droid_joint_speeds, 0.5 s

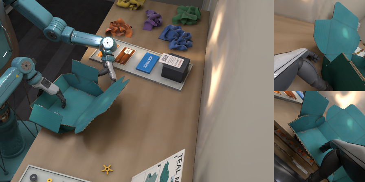R joints 41 17 -70 115 11 -97 67, 382 -13 883, -10 -1 -100, 99 11 -10, 96, tips 16 -12 123, 22 106 124, 4 106 125. L joints 42 11 -6 55 64 -79 12, 554 122 902, -39 -79 -47, -90 22 37, 91, tips 14 7 124, 21 -99 125, 4 -99 125. Torso joints 357. Base. Camera 960 -745 1883, -17 67 -72, 95 31 7

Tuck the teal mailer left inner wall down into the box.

[0.08, 0.31, -0.02, 0.09, 0.31, 0.48, -0.57, 0.00, 0.000, 0.000, 0.000, 0.000, 0.000, 0.000, 0.002, 0.001, -0.003, -0.19, 0.01, 0.05, 0.31, 0.15, -0.07, -0.27, 0.06, 0.004, 0.000, 0.002, 0.000, 0.000, 0.000, 0.000, 0.000, 0.000, 0.000, 0.000, 0.000, 0.000]
